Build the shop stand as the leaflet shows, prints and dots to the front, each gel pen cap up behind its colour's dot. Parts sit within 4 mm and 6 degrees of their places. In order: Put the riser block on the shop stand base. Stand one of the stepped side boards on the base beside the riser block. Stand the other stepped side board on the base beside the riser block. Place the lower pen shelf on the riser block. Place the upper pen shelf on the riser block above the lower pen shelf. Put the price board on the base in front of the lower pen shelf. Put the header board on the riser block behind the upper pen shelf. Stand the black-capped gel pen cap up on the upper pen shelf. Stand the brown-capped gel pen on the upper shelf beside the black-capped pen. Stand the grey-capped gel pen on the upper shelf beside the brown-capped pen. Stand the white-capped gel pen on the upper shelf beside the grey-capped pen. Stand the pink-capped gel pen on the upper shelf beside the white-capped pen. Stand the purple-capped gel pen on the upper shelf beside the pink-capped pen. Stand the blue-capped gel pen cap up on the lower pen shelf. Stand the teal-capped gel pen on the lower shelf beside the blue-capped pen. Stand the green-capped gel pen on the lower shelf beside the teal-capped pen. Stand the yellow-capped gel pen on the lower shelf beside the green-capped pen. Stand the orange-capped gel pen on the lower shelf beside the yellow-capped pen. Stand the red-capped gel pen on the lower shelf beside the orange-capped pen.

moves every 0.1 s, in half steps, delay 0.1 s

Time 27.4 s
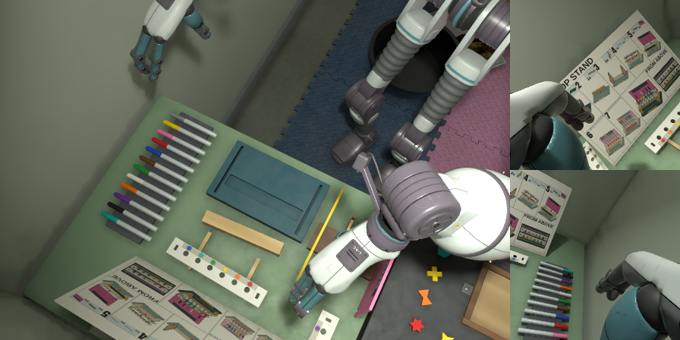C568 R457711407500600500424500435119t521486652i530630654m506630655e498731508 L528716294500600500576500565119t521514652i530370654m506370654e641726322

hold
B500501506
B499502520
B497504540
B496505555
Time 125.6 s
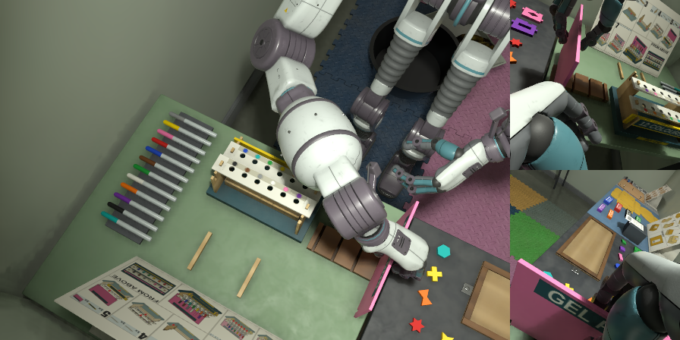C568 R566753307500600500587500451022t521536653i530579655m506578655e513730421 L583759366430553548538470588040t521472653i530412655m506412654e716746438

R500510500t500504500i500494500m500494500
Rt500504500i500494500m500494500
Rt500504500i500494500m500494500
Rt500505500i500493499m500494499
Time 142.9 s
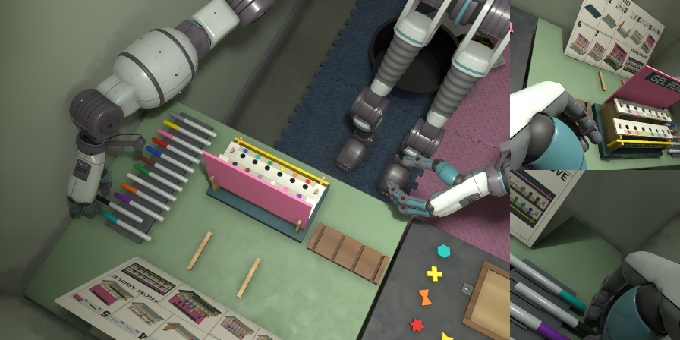C568 R402779352494600503451500413022t521537653i530579654m505579655e493729458 L576746351436547561552468579040t521472653i530412655m506412654e708752409

hold
R502506499
hold
hold
hold
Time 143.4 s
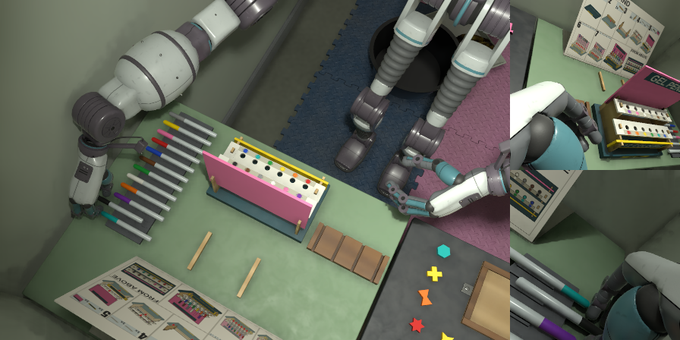C568 R403781352494600503451499413022t521537653i530579654m505579655e493729457 L576746351436547561552468579040t521472653i530412655m506412654e707752409

R500498500t500503500i500497500m500496500
R502498499500498500500t500505500i500495500m500494500
Rm500494500
Rt500504500i500495500m500494499
Rt500504500i500495500m500494499
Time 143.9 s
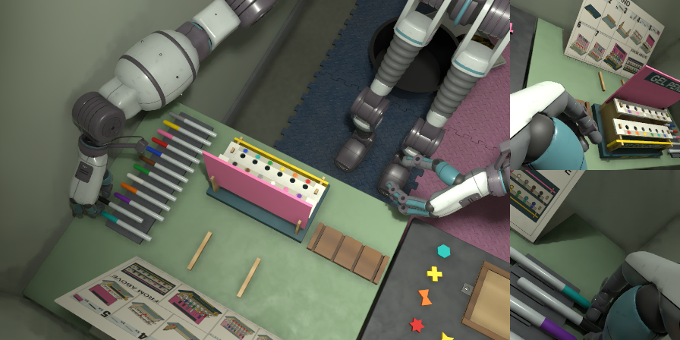C568 R403781352493600503452499412013t521541653i530575655m505574655e493729458 L576746351436547561552468579040t521472653i530412655m506412654e708752409

Rt500499500i500495500m500499500
Rt500501500i500499500m500499500
Rt501510497i500495498m501497499
Rt502520494i500490496m501494497
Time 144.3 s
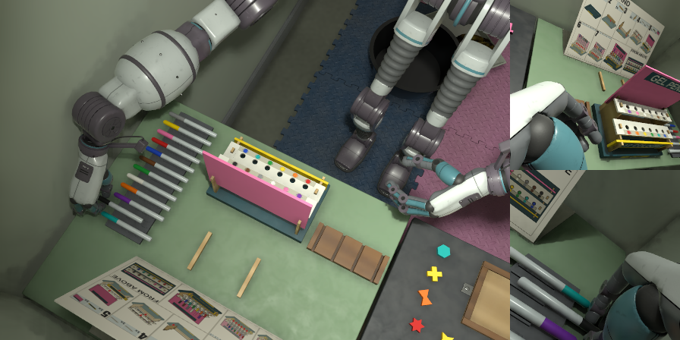C568 R403781352493600503452499412010t521541654i530571655m505571655e493729458 L576746351436547561552468579040t521472653i530412655m506412654e708752409

R500494500t502525491i500486494m501492496
R502472501
R509446504499498504500i499486494m500492496
R526438512499492511500
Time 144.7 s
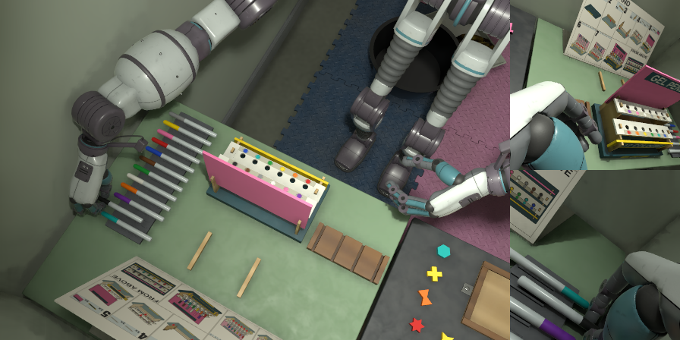C568 R403779352494600503452499412006t522544653i531570654m506571654e493729458 L576746351436547561552468579040t521472653i530412655m506412654e708752409

R545446521498488517500t502523492
R564450531498482523500
R573444534497478528500
R580440537498476530500 L500500500
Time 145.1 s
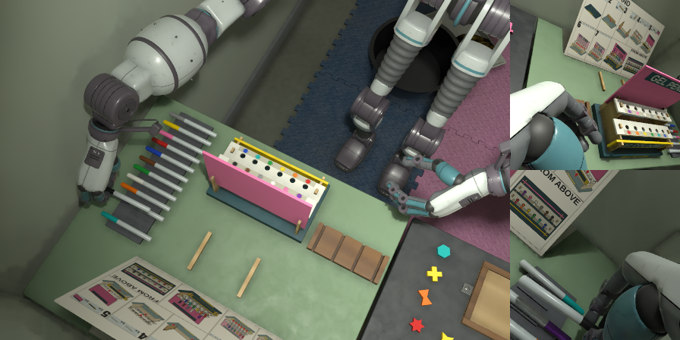C568 R410767355482598501459493409006t522544653i530570654m506570654e495732470 L576746351436547561552468579040t521472653i530412655m506412654e708752409

R583440538498476530500
R582438536496476530500
R580434535496478532500
R574426530496478532500
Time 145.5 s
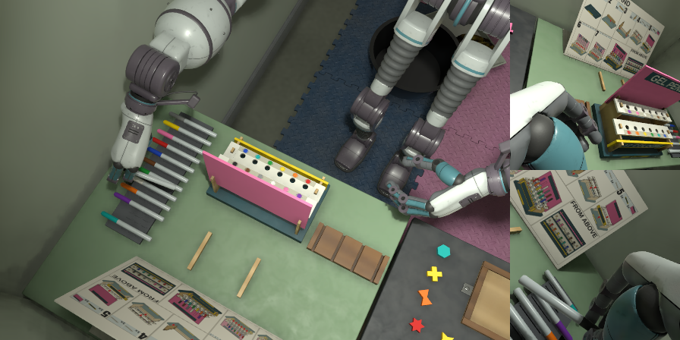C568 R423756362463593495474485405006t522544653i530570654m506570654e500735489 L576746351436547561552468579040t521472653i530412655m506412654e708752409

R571420525496478532500e510492568
R562416517496480532500e506490552
R558422507496482530500e502492539
R554434502496484532500
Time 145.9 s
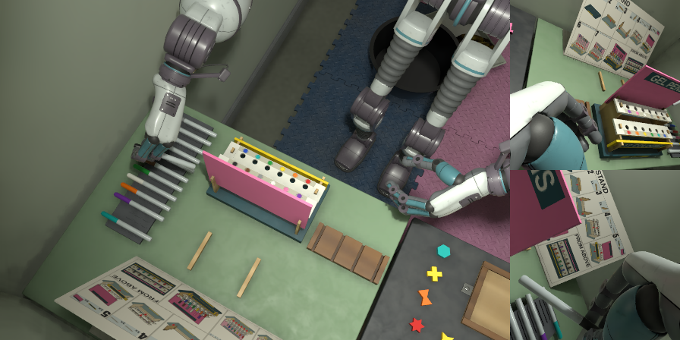C568 R437740367444582485493478403006t522544653i530570654m506570654e502734503 L576746351436547561552468579040t521472653i530412655m506412654e708752409

R558450499497486534500
R561464496498488538500
R563476496498488538500
R563486496498488540500
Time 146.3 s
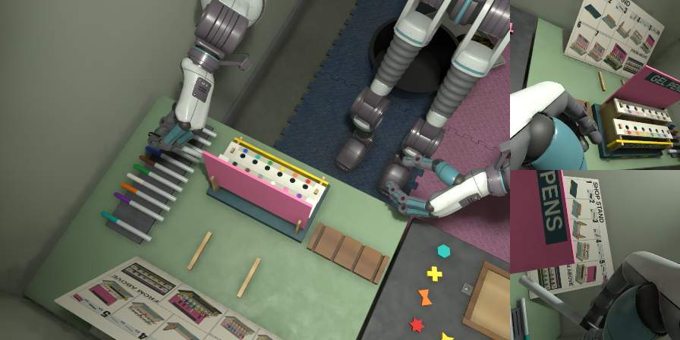C568 R450726367427564476511476403006t522544653i530570654m506570654e505735509 L576746351436547561552468579040t521472653i530412655m506412654e708752409

R561490494498490540500
R561498494498490540500
R561500494498490540500
R561504494498490540500
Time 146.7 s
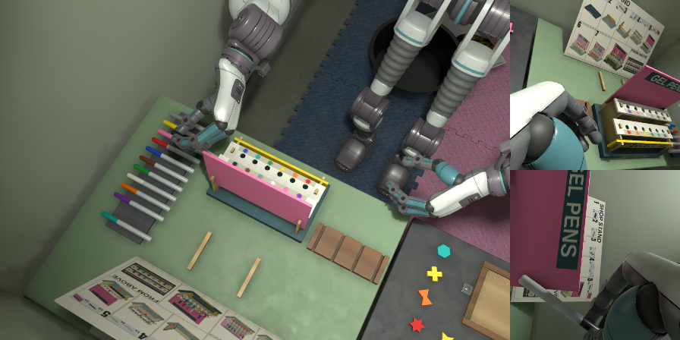C568 R460722365415545471522480405006t522544653i530570654m506570654e513739513 L576746351436547561552468579040t521472653i530412655m506412654e708752409

R561504494498490538500
R557504495498490538500
R557504495498490538500
R550508495497490536500
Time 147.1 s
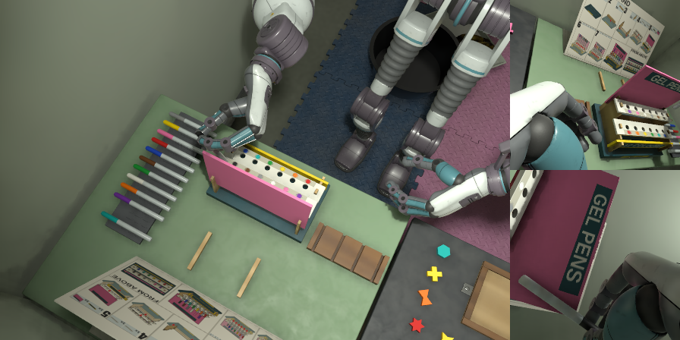C568 R473722364409517463535488407006t522544653i530570654m506570654e525744516 L576746351436547561552468579040t521472653i530412655m506412654e708752409

R545512496498492532500
R534520497498494525500
R526528497500494516500
R514528498501496510500
